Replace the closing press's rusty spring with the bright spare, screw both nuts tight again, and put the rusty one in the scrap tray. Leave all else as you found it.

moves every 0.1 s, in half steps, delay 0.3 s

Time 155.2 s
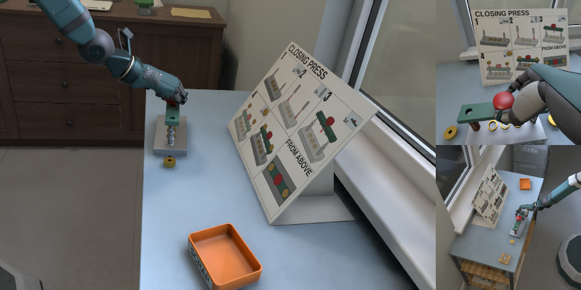C531 R483596460523575562594500465022t515520624i515570625m506544566e388493414

hold
hold
hold
R512498499
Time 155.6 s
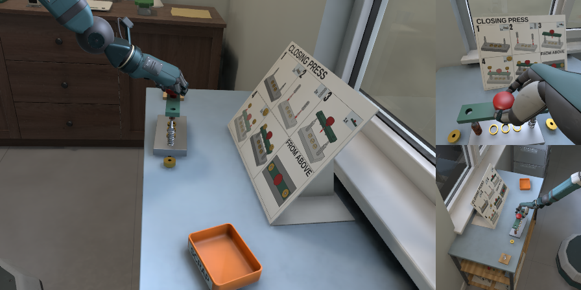C531 R483591460523575562594500465023t515520624i515570625m507544563e385491413

R527498499500502500500
R541498500502504500500
R553498499502506500500
R565498498502506501500
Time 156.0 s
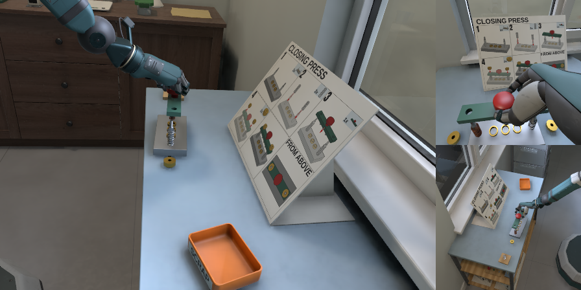C531 R484591460523575562594500465023t515520624i515570625m507545563e385491413

R576504498502506501500
R576522498502506500500
R567544496502506500500
R542564496
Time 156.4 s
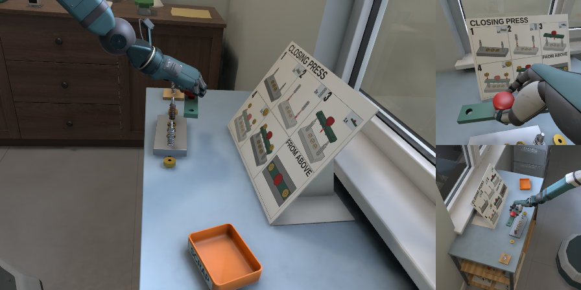C531 R496591460525575562592502461023t514520624i515570625m507545563e391495414

R520574497
R505572497
R500562498
R500548498
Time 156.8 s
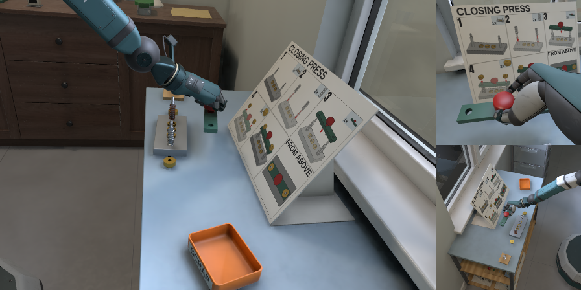C531 R508601460526574562591502459023t514520624i515570625m507545563e402505416

R500534498
R500520498
R500510498
hold
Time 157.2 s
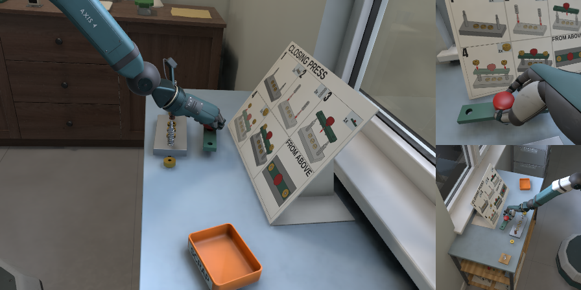C531 R508614460527574562591502459023t514520624i515570625m507545563e409512418

hold
hold
Rt501508499i501493499
Rt501500500i500499500
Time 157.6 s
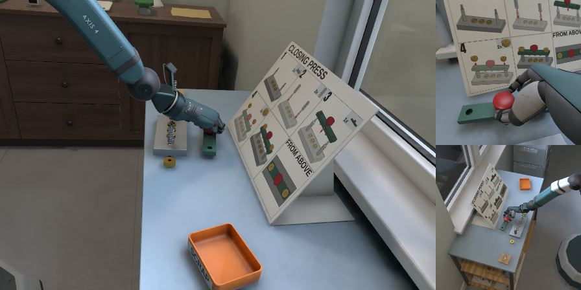C531 R508616460527574562591502458023t514520624i515570625m507545563e410514419

R500496500t500498500i500502500
R498494500t500496500i500504500
R498484500t500493500i500509500m500499503
R500472500m500500506
R498452500t501497500m500498507
R492434502t501500500m500500506
R469424510500496500500m500500505
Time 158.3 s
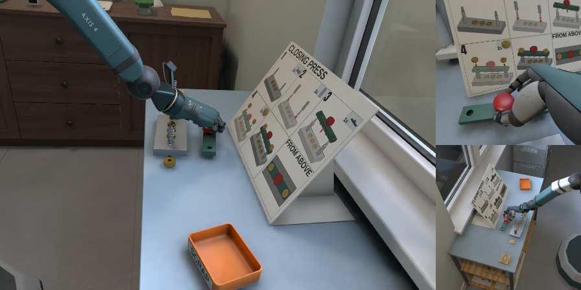C531 R508614460527574562591502458029t514515625i515575625m507544563e409513418

R445426520500494500500m500501504
R419450531500490498500
R406478536498488499500
R410496535498486500500
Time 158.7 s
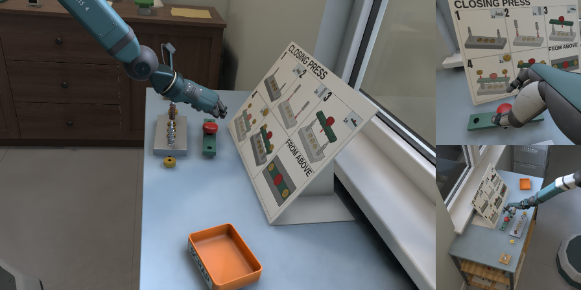C531 R506602460526574562591502459034t515513625i515580625m507543571e403505417

R421502532498488500500
R442510525500492500500
R461514518500494500500
R480512511
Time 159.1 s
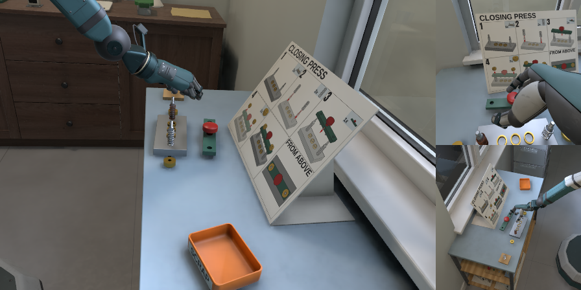C531 R488595466522574563594500466034t515513625i515581625m507544574e391496417

hold
hold
hold
R502514508t500511500i501489500
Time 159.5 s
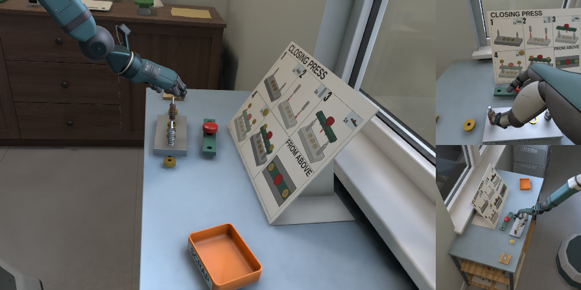C531 R479597470520574564596500471034t515513625i515581625m507544574e388494418

R504532516500498500500t500504500i501496500
R506548525500496500500t500503500i500496500
R507554529500496500500t500504500i500495500
R507552527500496500500t500504500i500495500
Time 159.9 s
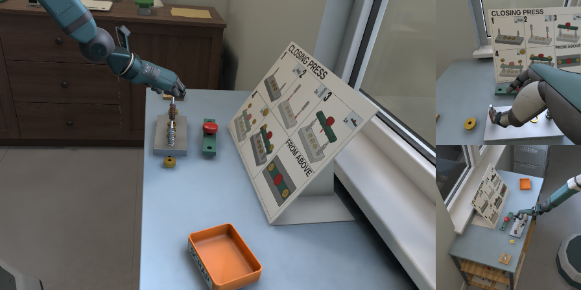C531 R479599471519574564596500471028t515517625i515576626m507544574e389495418

R507544521t500505500i500495500
R505528513500498500500t500503499i500497499
R502516510t501509498i501491498m500500498
Rt500503499i500496499m499500500
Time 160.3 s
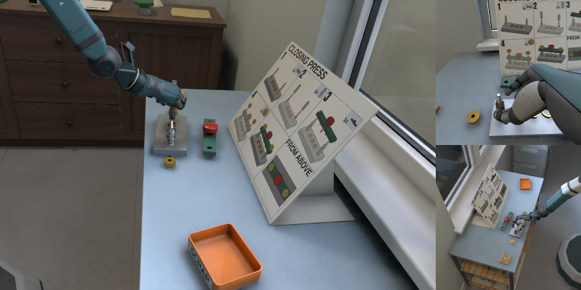C531 R481610477517574565597500474021t515521625i515571626m507544574e396501423

Rt500507499i501493499m500500498
Rt499497501i499505501m500500501
hold
hold
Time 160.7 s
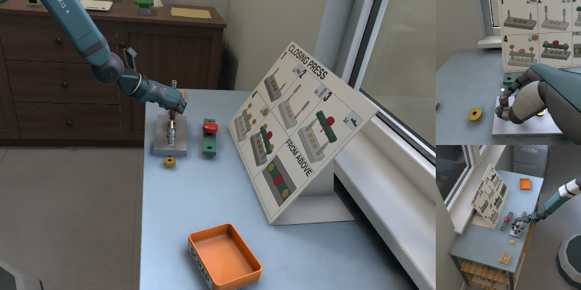C531 R481613478517574565597500475012t516527623i516564624m506544573e398504425

Rt500504500i500497500m500500501
Ri500496500
Rt500505500
Rt500504500i500496500
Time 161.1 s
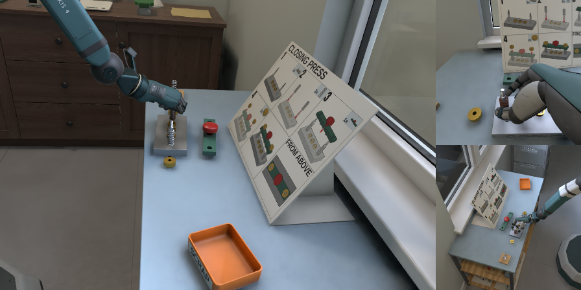C531 R481613478517574565597500475015t515525624i515568625m506544574e398504425

Rt500499500i500496500
Ri500496500
Ri500496500
Ri500496500
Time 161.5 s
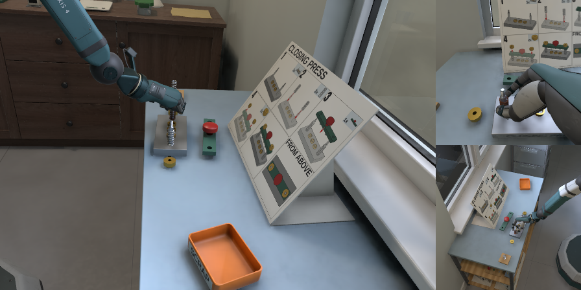C531 R481613478516574565597500475009t515529624i515563625m506544574e398504425

Ri500496500
Ri500496500
Rt500501500i500499500
Rt501506499i501496499m500500499
